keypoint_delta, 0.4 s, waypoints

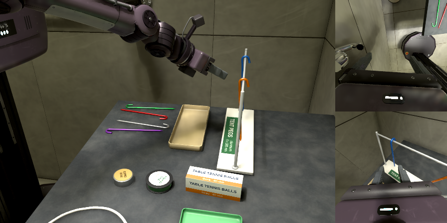R 130 318 800, 74 56 37, 46 -1 -89, 39. L -164 277 1223, 0 100 0, -40 0 -92, 110. Camera 508, -1 48 88, 100 3 0

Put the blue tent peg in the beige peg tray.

R506534524544446486530440481 L500500500500500499500500499
